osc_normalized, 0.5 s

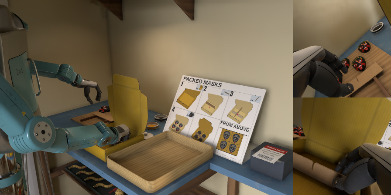R 424 161 41, -2 56 -83, 78 53 34, 12, tips 15 34 124, 24 61 125, 6 60 125. L 314 501 133, 16 13 -98, -79 -58 -21, 26, tips 15 -26 124, 22 -67 125, 4 -67 125. Base. Camera 396 -957 571, 13 95 -29, 99 -14 -3

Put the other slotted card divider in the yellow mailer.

[0.000, 0.000, 0.000, 0.000, 0.000, 0.000, 0.76, 0.000, 0.000, 0.000, 0.000, 0.000, 0.000, 0.000, 0.000, 0.000, 0.101, 0.342, 0.013, 0.075, 0.189, -0.002, 0.46, 0.000, 0.000, 0.000, 0.000, 0.000, 0.000, 0.000, 0.000, 0.000, 0.000, 0.000, 0.000]
